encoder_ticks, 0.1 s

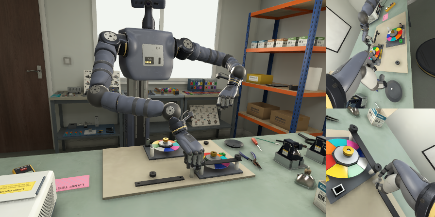R joints 44 21 -65 79 26 -56 39, 604 -58 50, 0 0 -100, 95 30 0, 9, tips 15 30 124, 16 64 125, 7 43 74, -10 40 66, -21 40 60. L joints 33 78 -49 118 98 -52 -42, 402 269 187, 0 0 -100, -34 94 0, 18, tips 16 -24 107, 17 -70 108, 6 -44 74, -10 -40 66, -21 -39 59. Torso joints 778. Base. Camera 1148 -489 444, -85 47 -24, 47 88 3
2552,2289,1314,2941,2340,1416,2493,9,15,30,124,16,64,125,7,43,74,-10,40,66,-21,40,60,2418,2933,1493,3395,3158,1461,1566,18,16,-24,107,17,-70,108,6,-44,74,-10,-40,66,-21,-39,59,778,0,0,2048

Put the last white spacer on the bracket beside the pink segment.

2552,2289,1314,2941,2340,1416,2493,4,15,33,124,16,59,125,7,43,74,-10,40,65,-21,40,59,2418,2933,1493,3395,3158,1461,1565,19,17,-24,107,17,-71,108,6,-44,74,-10,-40,66,-22,-39,60,778,0,0,2048
